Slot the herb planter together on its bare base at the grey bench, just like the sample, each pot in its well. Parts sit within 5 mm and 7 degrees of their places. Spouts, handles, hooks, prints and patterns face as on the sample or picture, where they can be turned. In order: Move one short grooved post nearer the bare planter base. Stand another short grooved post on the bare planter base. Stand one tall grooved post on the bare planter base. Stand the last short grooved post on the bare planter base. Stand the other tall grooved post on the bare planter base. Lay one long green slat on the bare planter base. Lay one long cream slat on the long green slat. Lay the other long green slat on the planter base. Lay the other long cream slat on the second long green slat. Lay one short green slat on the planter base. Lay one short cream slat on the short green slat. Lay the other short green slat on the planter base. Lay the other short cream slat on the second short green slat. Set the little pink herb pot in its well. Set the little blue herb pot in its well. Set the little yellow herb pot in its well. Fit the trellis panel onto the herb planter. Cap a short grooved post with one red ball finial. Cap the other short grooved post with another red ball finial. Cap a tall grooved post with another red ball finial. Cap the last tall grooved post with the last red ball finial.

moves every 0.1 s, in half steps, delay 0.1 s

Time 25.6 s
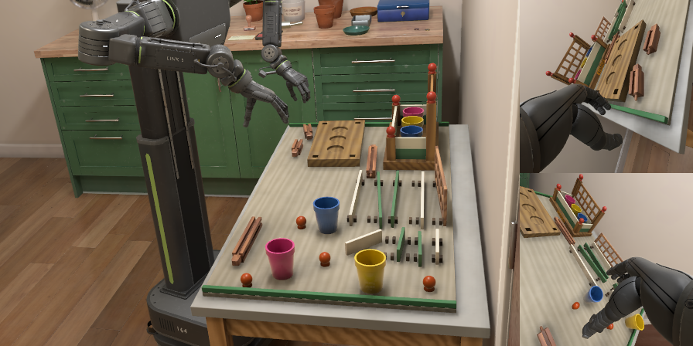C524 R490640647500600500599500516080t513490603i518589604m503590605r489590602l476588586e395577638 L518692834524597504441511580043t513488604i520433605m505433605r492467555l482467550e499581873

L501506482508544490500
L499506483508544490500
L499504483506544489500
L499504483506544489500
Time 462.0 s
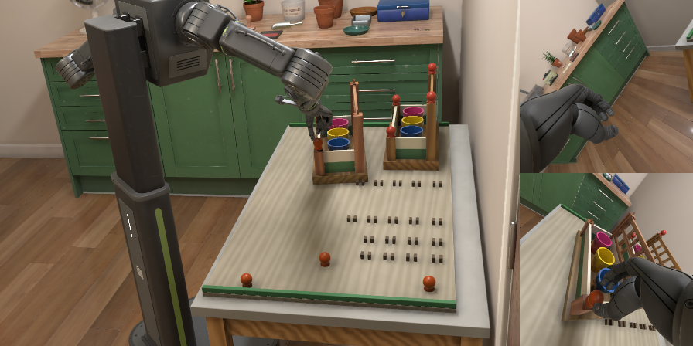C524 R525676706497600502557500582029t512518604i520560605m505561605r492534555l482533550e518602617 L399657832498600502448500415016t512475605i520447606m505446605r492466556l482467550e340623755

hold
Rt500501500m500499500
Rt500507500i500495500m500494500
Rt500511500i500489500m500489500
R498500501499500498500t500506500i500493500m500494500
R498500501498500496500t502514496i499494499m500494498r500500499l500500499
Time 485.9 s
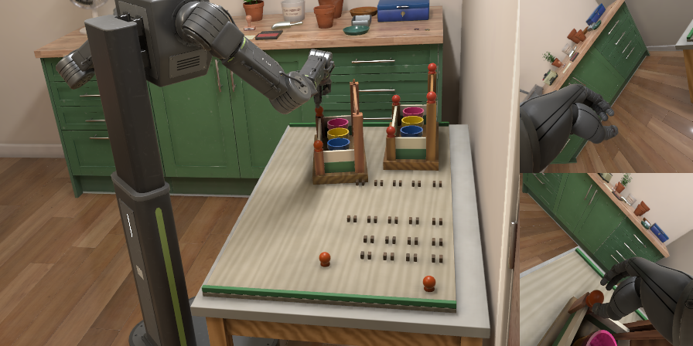C524 R531677778497600504509497600030t513518604i520561605m506561605r491534556l482533550e507635683 L399657832498600502448500415016t512475605i520447606m505446605r492466556l482467550e340623755

Rt500507500i500495500m500494500
R500498500497498497500t500511500i500489500m500489500
R500498500497498497500m500493500
R501498502497500497500t500504500i500496500m500495500
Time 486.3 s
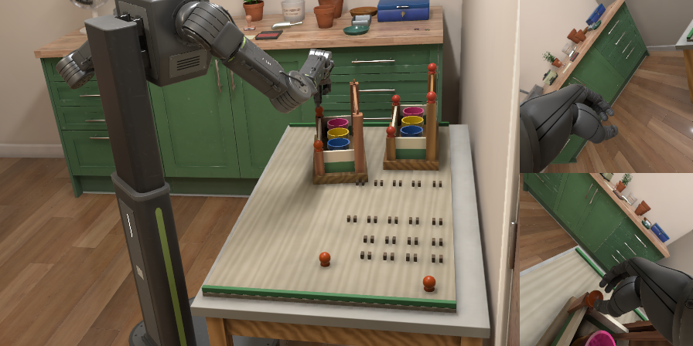C524 R532677778498600502508498600015t513525605i520554605m506553605r491534556l482533550e507634684 L399657832498600502448500415016t512475605i520447606m505446605r492466556l482467550e340623755

R501500502497500497500t500503499i500499500m500498499
R500504500t502515495i499493498m499492497r500500498l501500499
R501506497t500503499i500499500m500499500r500500499l501500500
R500506496t501512496i499494498m499495498r500500498l500500499
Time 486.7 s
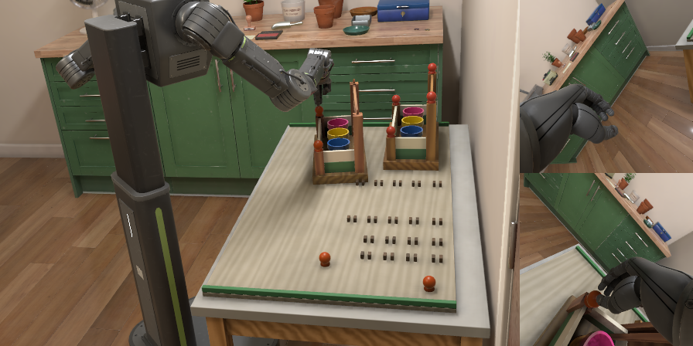C524 R532677779500600500508500600000t514536602i519547604m505547604r491534555l482533549e507634685 L399657832498600502448500415016t512475605i520447606m505446605r492466556l482467550e340623755

R500504496t499493502i500502501m500503501r500500501l500500501
Rt500502499i500498499m500498499r501500500l500500499
R499500498t499492503i501502501m501503502r500500501l500500501
hold
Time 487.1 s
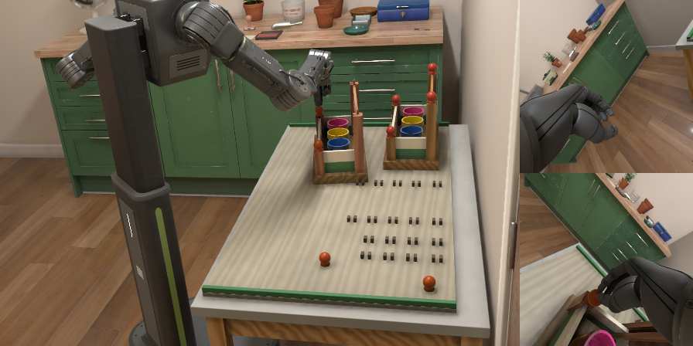C524 R532678778500600500508500600000t513535603i520547604m505547604r492534555l482533549e507634685 L399657832498600502448500415016t512475605i520447606m505446605r492466556l482467550e340623755

hold
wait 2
R500504496
R501510497
R501516497
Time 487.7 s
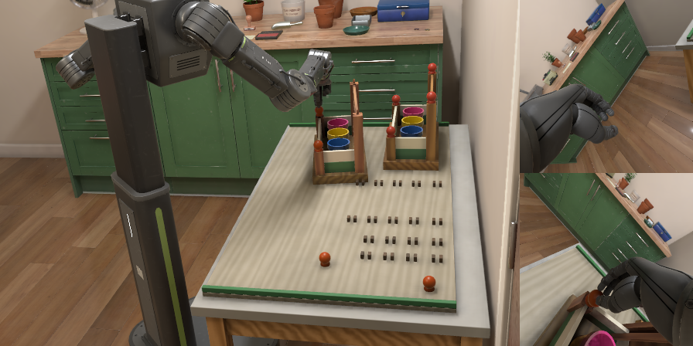C524 R532678779500600500508500600006t512530605i520549605m506549605r492534555l482533550e507634685 L399657832498600502448500415016t512475605i520447606m505446605r492466556l482467550e340623755

R500520496
R500522496
R502522495m499501501
R502522495
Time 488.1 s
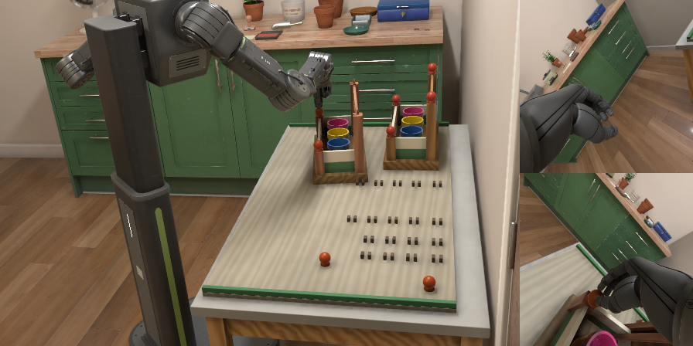C524 R532680779500600501508499600007t513529605i520549605m506550605r492534555l482533550e507634686 L399657832498600502448500415016t512475605i520447606m505446605r492466556l482467550e340623755

R502524495
R500526496m500498500
R501528497i499500500
R501530497t501499500
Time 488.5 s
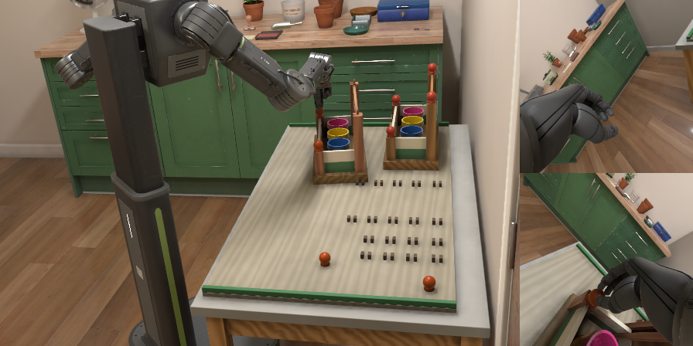C524 R532680778500600501508499600008t512530604i520549605m505552606r492534555l482533550e507634686 L398657832498600502448501415016t512475605i520447606m505446605r492466556l482467550e340623755

R500532496m501496499
hold
R500532496t501504499i500497499m500496498
Rt501507499m500495498r500500499l501500498
Rr500500498
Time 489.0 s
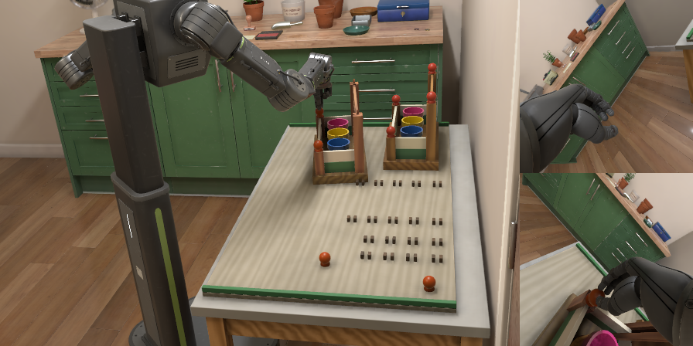C524 R533681778501600501508499600009t512529603i520550605m505552605r492534555l482533550e507634686 L398657832498600502448501415016t512475605i520447606m505446605r492466556l482467550e340623755

hold
Rl500500499
Rr500500499
R505504502t501506499
R504502498t501503499i499499499m500496498
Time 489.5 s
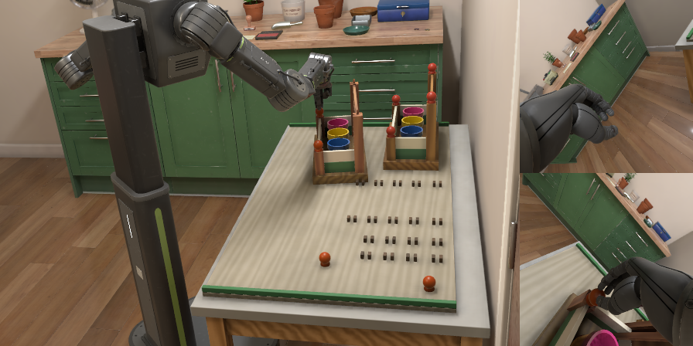C524 R532681778501600501508499600008t512530604i520550605m505552606r492534553l482533548e507634686 L398657831498600502448501415016t512475605i520447606m505446605r492466556l482467550e340623755

R501498497497500503500t500498500i500502500m500500499r500500502l500500501
R499488494t500494501i500505501m500504500
R499474494t499494501i500505501
R500474496t499494501r500500501l500500501
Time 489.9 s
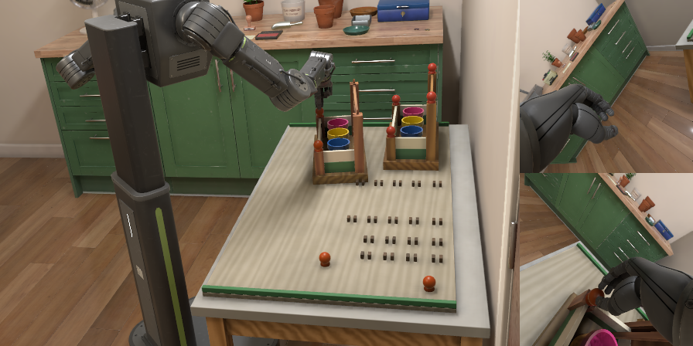C524 R533679778499600499508501600013t513527604i520553605m505553605r492534555l482533549e507634686 L399657832498600502448500415016t512475605i520447606m505446605r492466556l482467550e339623755

R500484496500500500500t500498500
hold
hold
hold
R497482484t500498500i500503500m500503500
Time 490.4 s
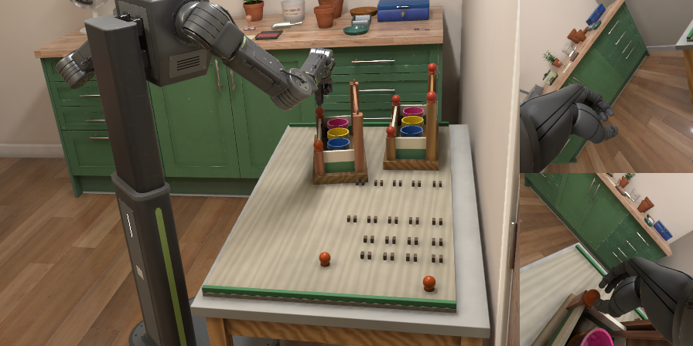C524 R533677778499600499508501600018t513524604i520555606m505555605r492534555l482533550e508633685 L399657832498600502448500415016t512475605i520447606m505446605r492466556l482467550e339623755

R495468465t500492500i500508500m500508500
R494462430t500489500i500510500m500510500
R494468397m500508500
R493476375
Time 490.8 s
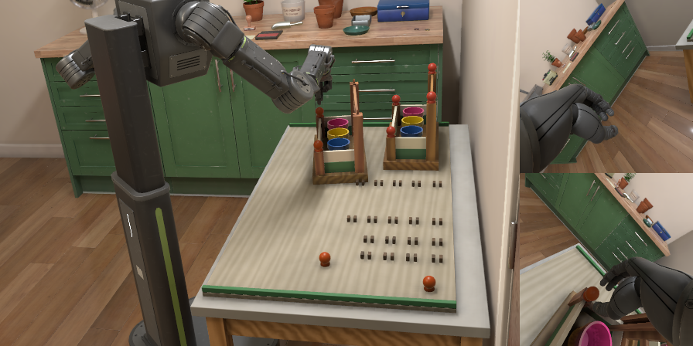C524 R532673773499600499509501600031t513518604i520561606m505562605r492534555l482533550e509634680 L399657832498600502448500415016t512475605i520447606m505446605r492466556l482467550e340623755

R491480367
R491484365
R489486366
R491490365
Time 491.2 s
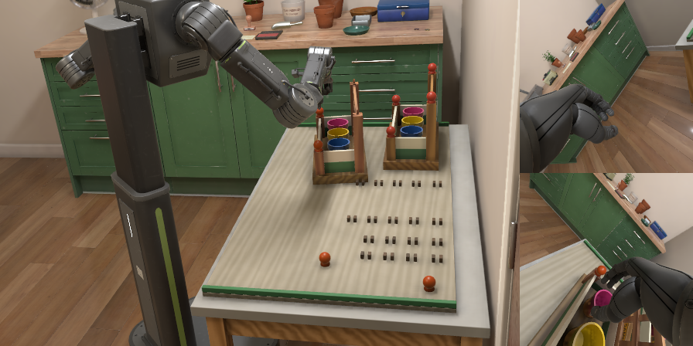C524 R531668748500600500509500600040t513513604i520565606m505566605r492534555l482533550e509636652 L399657832498600502448500415016t512475605i520447606m505446605r492466556l482467550e340623755

R491492365
R491494365
R491496365
R491498365498502501500
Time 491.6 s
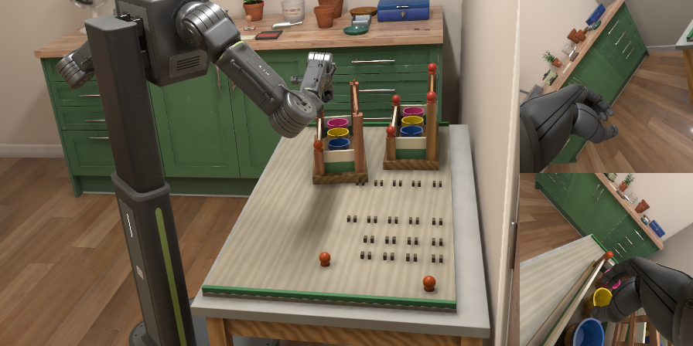C524 R529667724499600500509500600040t513513604i520565606m505566605r492534555l482533550e506630628 L399657832498600502448500415016t512475605i520447606m505446605r492466556l482467550e340623755

R492500365498504501500
R491500365498508501500
R491502367498510501500
R491502381500512500500
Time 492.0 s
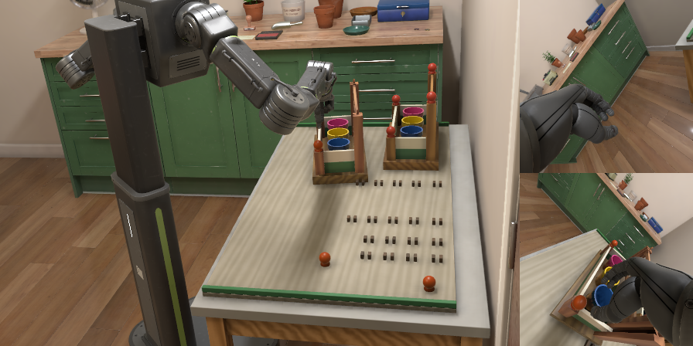C524 R527667701499600499512501599040t513513604i520565606m505566605r492534555l482533550e501612606 L399657832498600502448500415016t512475605i520447606m505446605r492466556l482467550e340623755

R494504392500512500500
R495506403500512500500e553286491
R492508398498514501500e557290524
R490508383498516501500e522340519
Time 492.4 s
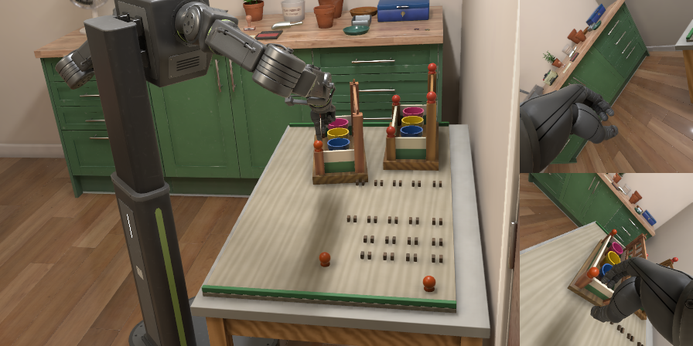C524 R527667683500600500519500598040t513513604i520565606m505566605r492534555l482533550e504588599 L399657832498600502448501415016t512475605i520447606m505446605r492466556l482467550e340623755

R490508368501520502500
R487510363501520502500
R485518364500522500500
R487522367498522501500
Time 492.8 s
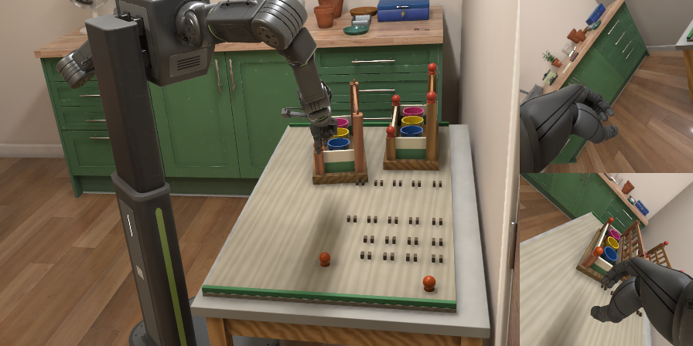C524 R525669662499600500530500596040t513513604i520565606m505566605r492534555l482533550e503565599 L399657832498600502448500415016t512475605i520447606m505446605r492466556l482467550e340623755

R489526373498522501500
R490530374498520501500
R491534376499520498500
R491538376499522498500e493510494
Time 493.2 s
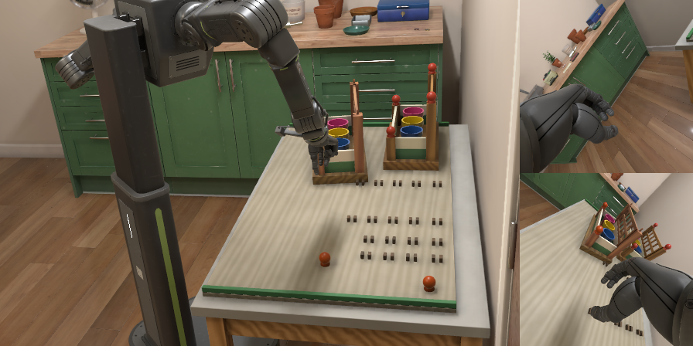C524 R523674635499600500544500590040t513513604i520565606m505566605r492534555l482533550e493563593 L399657832498600502448500415016t512475605i520447606m505446605r492466556l482467550e340623755

R492544378497522499500e506522499
R493552380498522501500e513534500
R494562388498522501500
R494572392497522499500
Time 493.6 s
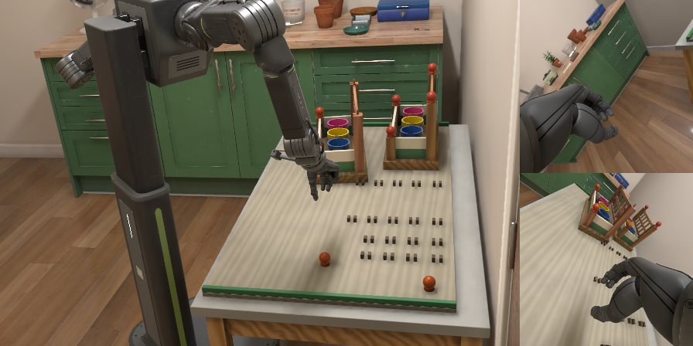C524 R521682613499600501555500583040t513513604i520565606m505566605r492534555l482533550e495568593 L399657832498600502448501415016t512475605i520447606m505446605r492466556l482467550e339623755

R494582401497522499500
R495584412497520499500
R497572431499516498500
R498554453499512498500
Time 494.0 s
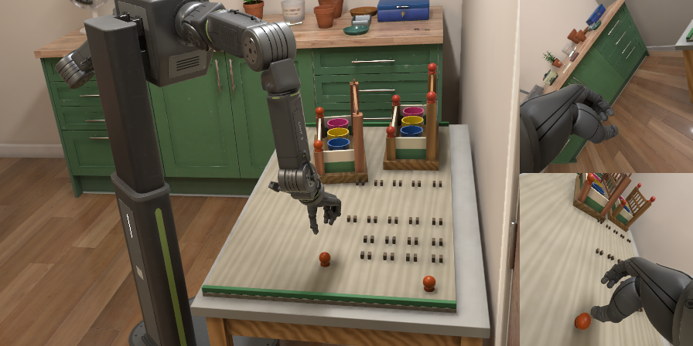C524 R520694597500600501565500576040t513513604i520565606m505566605r492534555l482533550e499580595 L399657832498600502448501415016t512475605i520447606m505446605r492466556l482467550e340623755

R498530477
hold
hold
hold
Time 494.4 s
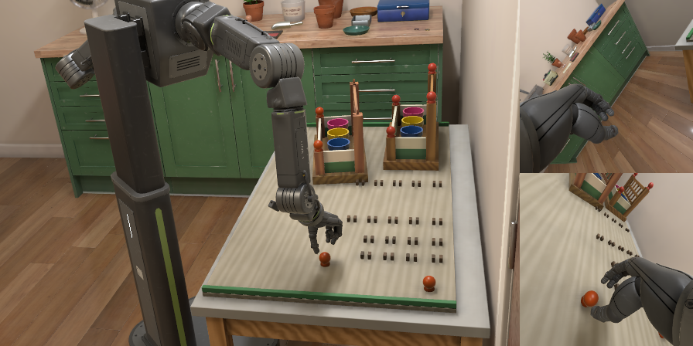C524 R520701591500600501569499573040t513513604i520565606m505566605r492534555l482533550e501589597 L399657832498600502448501415016t512475605i520447606m505446605r492466556l482467550e340623755

hold
hold
R500502504
hold
hold
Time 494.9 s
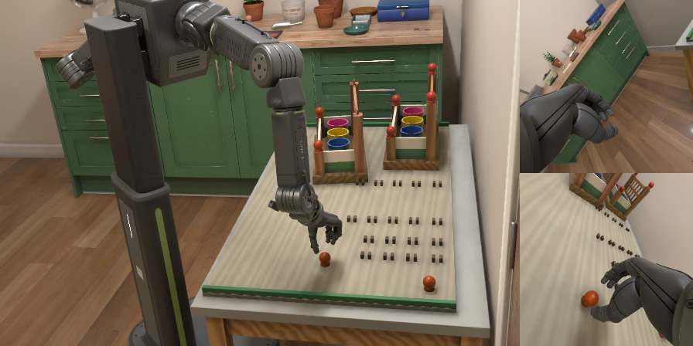C524 R520702591500600500569499573040t513513604i520565606m505566605r492534555l482533550e501589597 L399657832498600502448501415016t512475605i520447606m505446605r492466556l482467550e340623755

hold
R500518504498500501500
R500536504
R500546504
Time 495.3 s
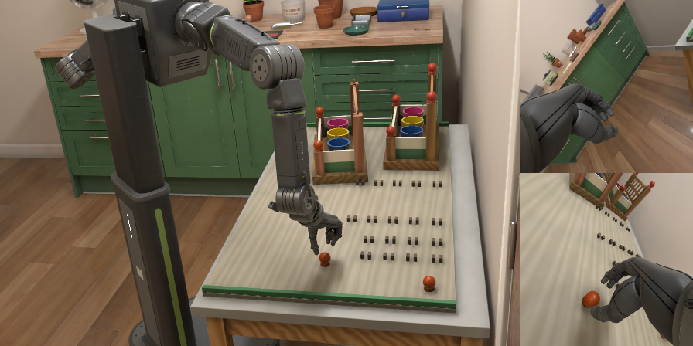C524 R520704592500600500569500573040t513513604i520565606m505566605r492534555l482533550e501590597 L399657832498600502448501415016t512475605i520447606m505446605r492466556l482467550e340623755

R501540502
R501526502
hold
hold
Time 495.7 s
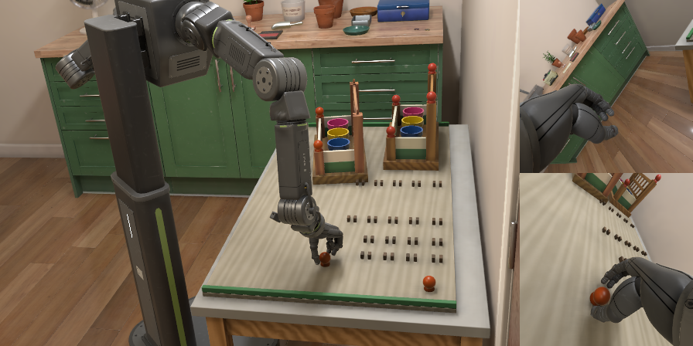C524 R520710592500600500569500573040t513513604i520565606m505566605r492534555l482533550e502598600 L399657832498600502448501415016t512475605i520447606m505446605r492466556l482467550e340623755

hold
Rt500503500i500496500m500497500
Rt500509500i500491500m500492500
Rt500512500i500489500m500488500
Rt500506499i500497499m500498499
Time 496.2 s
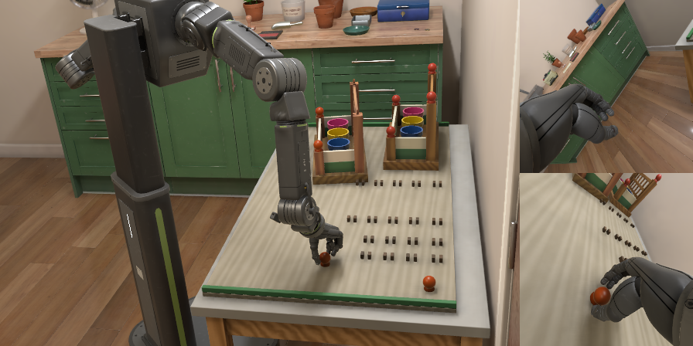C524 R520710592500600500569500573029t513518604i520559606m505561605r492534555l482533550e502598600 L399657832498600502448501415016t512475605i520447606m505446605r492466556l482467550e340623755

Rt500499500i500497500m500499500
Rt501507499i499494499m500496499
Rt501515496i499490497m500491497r500500498l501500498
Rt502523493i499488496m500489496
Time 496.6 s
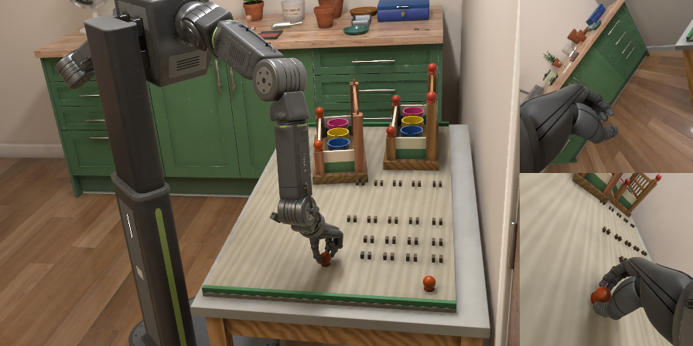C524 R520710592500600500569500573024t513520604i520556606m505558605r492534555l482533550e502598600 L399657832498600502448501415016t512475605i520447606m505446605r492466556l482467550e340623755

Rr500500497
Ri498489497m499490497l500500498
Rr500500498
Rr500500498l500500498
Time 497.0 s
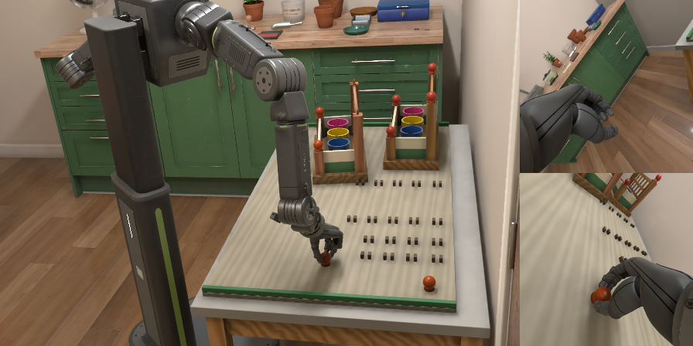C524 R520710592500600500569500573020t512522604i520554605m506556605r492534552l482533547e502598600 L399657832498600502448501415016t512475605i520447606m505446605r492466556l482467550e340623755

hold
Rm500490496r500500498l501501498
R500498500
R500488500r500500498l500501498
R498476501
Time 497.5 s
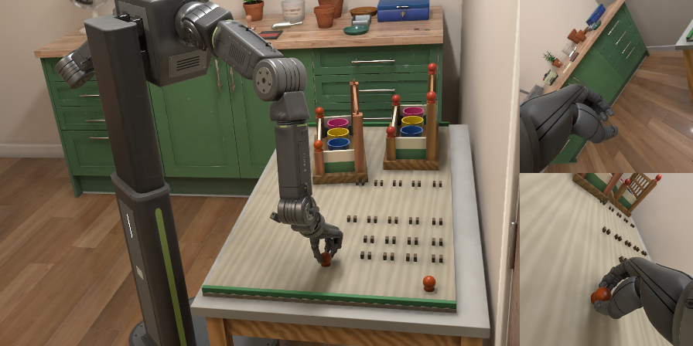C524 R520710592500600500569500573020t512522604i520554605m505556605r492534550l483534544e502598600 L399657832498600502448501415016t512475605i520447606m505446605r492466556l482467550e340623755

R498460501
R498450501r500501499l500501499
R500450500
R501458502
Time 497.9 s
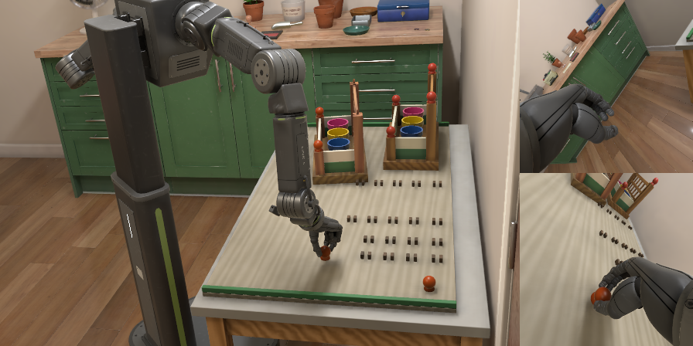C524 R520704592500600499569500573020t512522604i520554605m505556605r492534548l482535543e502592598 L399657832498600502448501415016t512475605i520447606m505446605r492466556l482467550e340623755

R501474502
Rr499501499
hold
hold
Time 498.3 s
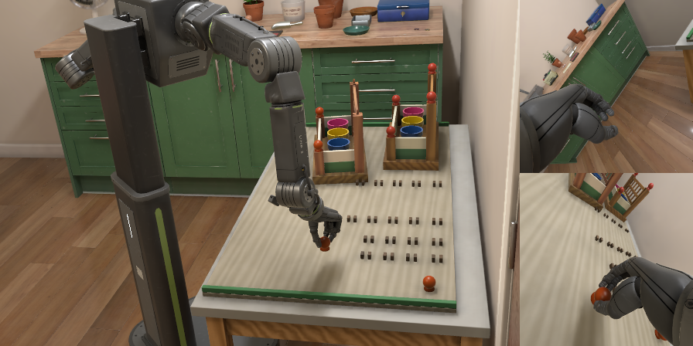C524 R520699592500600499569500573020t512522604i520554605m505556605r492535547l482535543e500586596 L399657832498600502448501415016t512475605i520447606m505446605r492466556l482467550e340623755

R501478513
R505454524
R508422540500498500500
R511404552
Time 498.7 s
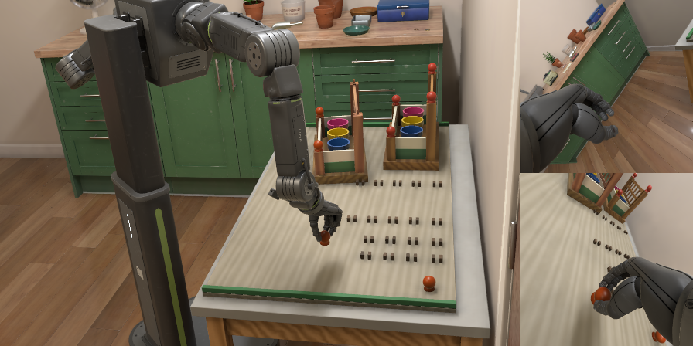C524 R521692595500600499569501573020t512522604i520554605m505556605r491535547l482535543e498578594 L399657832498600502448501415016t512475605i520447606m505446605r492466556l482467550e340623755

R513394567e451396485
R517394576503496501500e450400492
R520400586e456412500
R521408594e468422508
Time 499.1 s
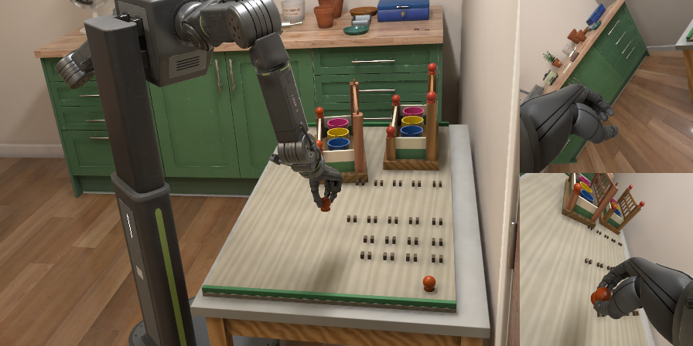C524 R523676606500600499567501574020t512522604i520554605m505556605r491535547l482535543e491563592 L399657832498600502448501415016t512475605i520447606m505446605r492466556l482467550e340623755

R523418602
R524426608502496499500
R524434613
R525442616502496499500
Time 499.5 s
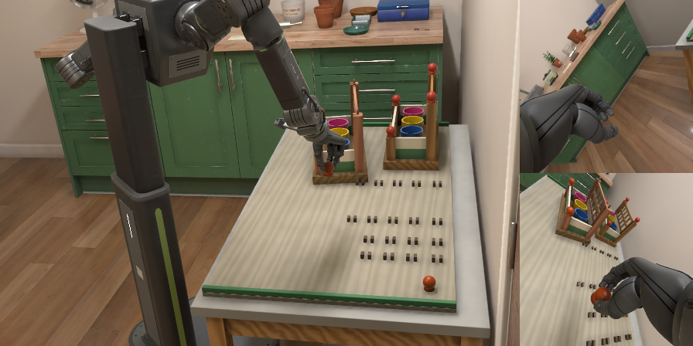C524 R528660626500600499566501575020t512522604i520554605m505556605r491535547l482535543e486550594 L399657832498600502448501415016t512475605i520447606m505446605r492466556l482467550e340623755

R526448618
R527454620501496502500
R526460622
R527466624
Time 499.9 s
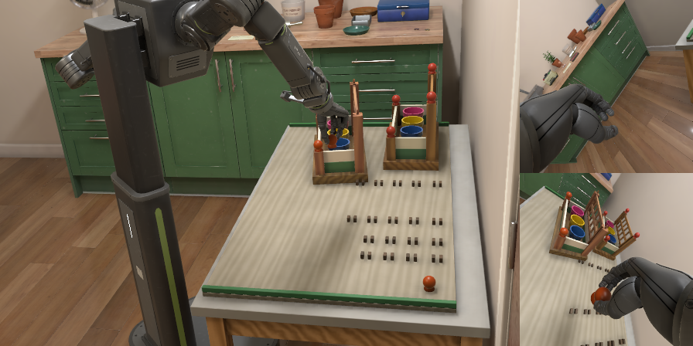C524 R532653645499600499565501576020t512522604i520554605m505556605r491535547l482535543e485551594 L399657832498600502448501415016t512475605i520447606m505446605r492466556l482467550e340623755

R528470626502498499500
R529472625
R528476626502496499500
R528480626
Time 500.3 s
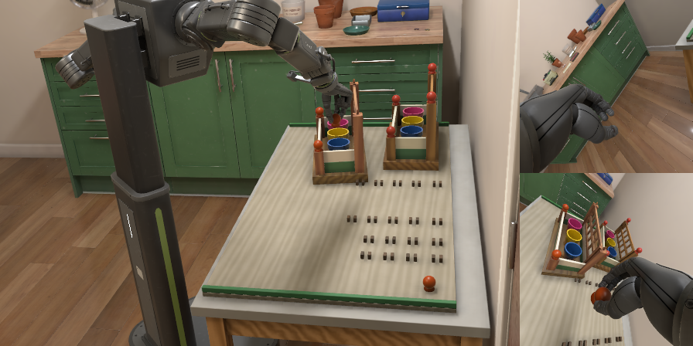C524 R538647670499600500564501577020t512522604i520554605m505556605r491535547l482535543e495567594 L399657832498600502448501415016t512475605i520447606m505446605r492466556l482467550e340623755

R528484628
R528486628502498499500
R528488628
R528490626502496499500
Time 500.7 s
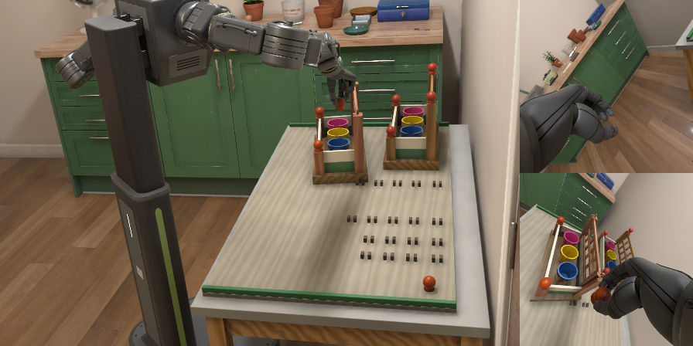C524 R543644693498600500562501578020t512522604i520554605m505556605r491535547l482535543e510585603 L399657832498600502448500415016t512475605i520447606m505446605r492466556l482467550e340623755

R527494629
R526496627
R526500627499498498500
R528500626
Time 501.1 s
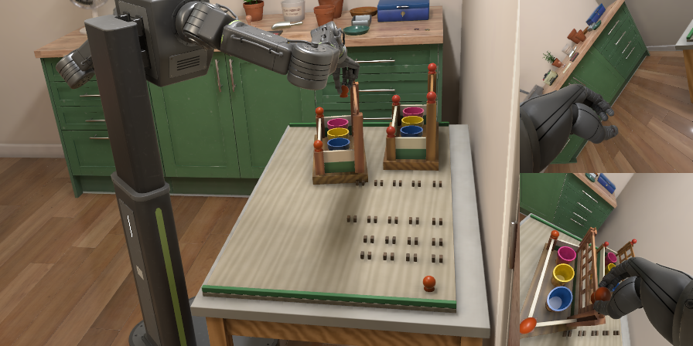C524 R548644713498600500561501579020t512522604i520554605m505556605r491535547l482535543e520597617 L399657832498600502448500415016t512475605i520447606m505446605r492466556l482467550e340623755

R526504627501496497500e543540626
R528506626
R528508626
R528510626502498499500
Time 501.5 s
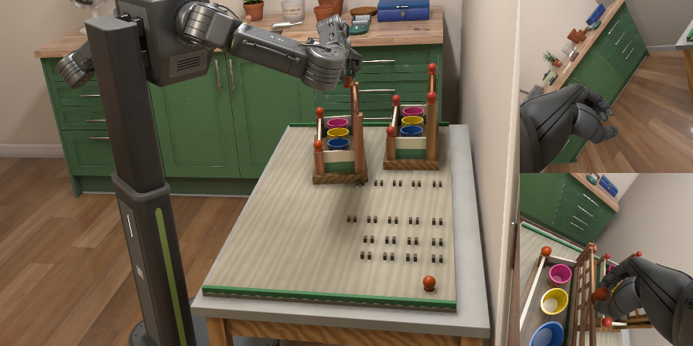C524 R554645739498600500560501580020t512522604i520554605m505556605r491535547l482535543e529607646 L399657832498600502448500415016t512475605i520447606m505446605r492466556l482467550e339623755

R527516624
R527520624501496497500
R528522622
R527522615
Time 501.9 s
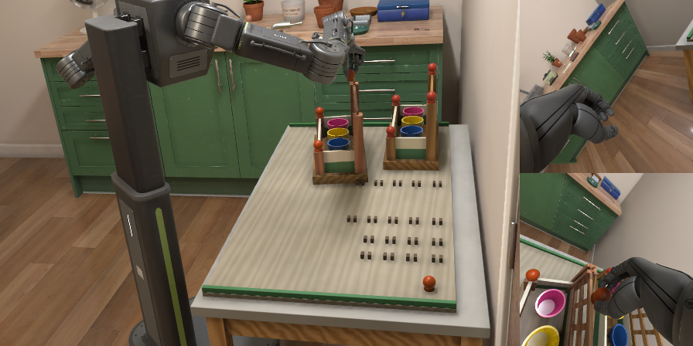C524 R558647759498600500558501581020t512522604i520554605m505556605r491535547l482535543e530609663 L399657832498600502448500415016t512475605i520447606m505446605r492466556l482467550e339623755

R522522596502498499500
R518518571
R511510539
hold
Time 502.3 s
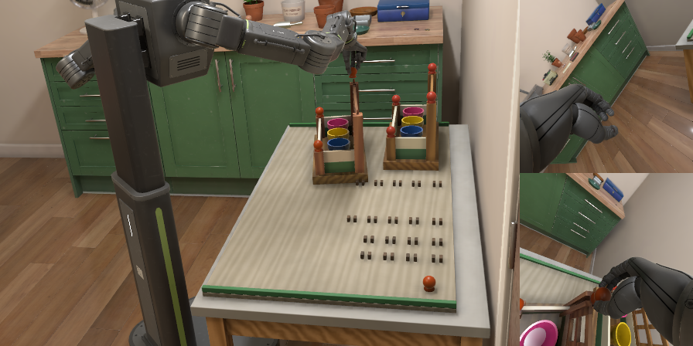C524 R561650776497600500557502582020t512522604i520554605m505556605r491535547l482535543e527608684 L399658832498600502448500415016t512475605i520447606m505446605r492466556l482467550e339623755

R504502498
R502500495501500497500
hold
hold
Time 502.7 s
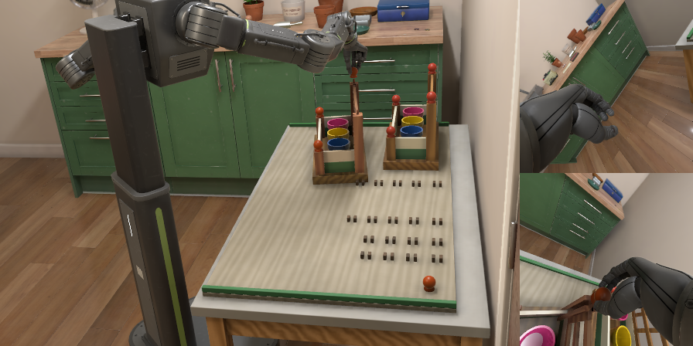C524 R562651777499600500557500582020t512522604i520554605m505556605r491535547l482535543e526608686 L399657832498600502448500415016t512475605i520447606m505446605r492466556l482467550e339623755

hold
hold
hold
R501498493
hold
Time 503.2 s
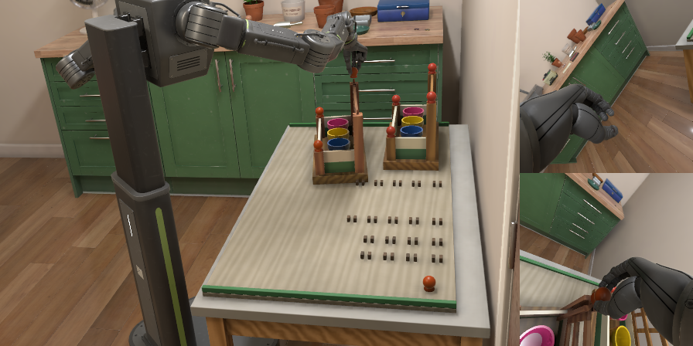C524 R562651777499600500557500582020t512522604i520554605m505556605r491535547l482535543e526608686 L399657832498600502448500415016t512475605i520447606m505446605r492466556l482467550e339623755

hold
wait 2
R498500496499500503500
R500502496501500506500
R500504496500500509500
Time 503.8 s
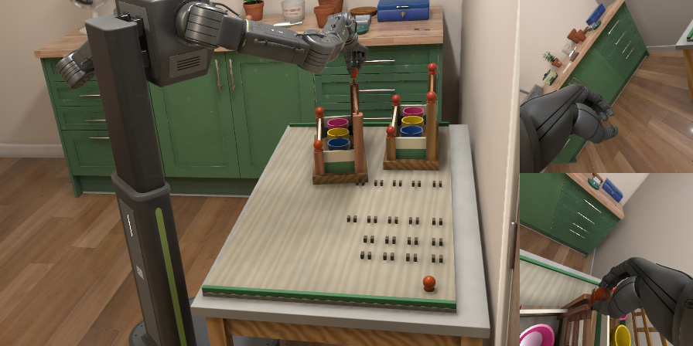C524 R562651777498600500557501582020t512522604i520554605m505556605r491535547l482535543e526608686 L399657832498600502448500415016t512475605i520447606m505446605r492466556l482467550e339623755

R500506496500500509500
R498508496
R500510496
R498510496
